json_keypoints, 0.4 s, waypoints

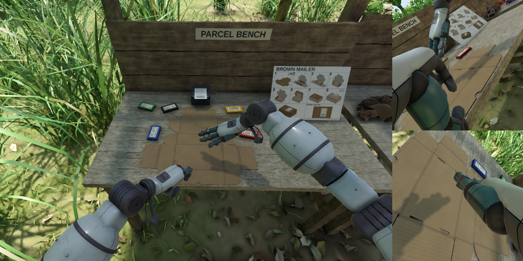R 694 -147 90, 21 -12 -97, 22 97 -7, 34, tips 73 128 91, 38 176 121, 6 189 126. L 494 56 67, 30 -27 -91, -67 62 -41, 18, tips 24 -30 133, 26 -83 135, 9 -54 93. Base. Head 0 46. Camera 115 0 765, 70 0 -72, 0 -100 0
{"right": {"points": [668.8, -132.6, 206.3, 687.8, -173.5, 91.8, 699.7, -120.6, 87.8], "thumb": [72.9, 128.1, 91.5], "index": [37.7, 176.2, 121.4], "middle": [6.3, 189.4, 125.9]}, "left": {"points": [457.8, 88.8, 176.7, 481.3, 68.2, 59.3, 506.9, 44.4, 74.8], "thumb": [24.1, -30.3, 133.3], "index": [25.5, -83.4, 134.9], "middle": [8.9, -54.5, 93.0]}, "base": [0.0, 0.0, 0.000], "head": [0.000, 0.799]}

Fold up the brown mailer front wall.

{"right": {"points": [672.9, -100.4, 154.6, 696.1, -141.1, 40.8, 703.0, -87.3, 36.0], "thumb": [72.4, 128.9, 91.8], "index": [37.6, 178.0, 118.9], "middle": [6.3, 189.5, 125.9]}, "left": {"points": [457.8, 88.9, 176.8, 481.9, 67.4, 59.8, 506.1, 44.9, 74.5], "thumb": [24.2, -32.6, 132.9], "index": [25.6, -83.9, 134.8], "middle": [8.0, -54.5, 92.9]}, "base": [-0.1, -0.1, 0.000], "head": [-0.002, 0.799]}
